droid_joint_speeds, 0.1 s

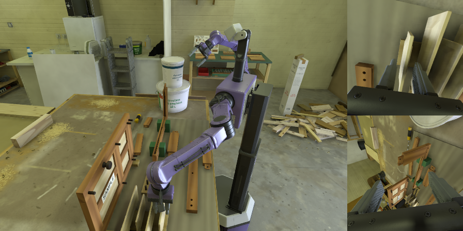R joints 153 56 80 122 107 72 94, 375 -57 468, 46 59 -66, -45 -49 -75, 94. L joints 64 118 92 56 83 96 21, 91 824 116, 0 0 -100, 92 40 -1, 35. Torso joints 787. Base. Camera -209 1252 866, 43 -75 -51, -87 -50 0

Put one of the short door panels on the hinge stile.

[0.00, 0.00, 0.00, 0.00, 0.00, 0.00, 0.00, 0.00, 0.18, -0.05, -0.25, -0.01, 0.06, -0.17, 0.06, 0.63, 0.000, 0.000, 0.000, 0.00]
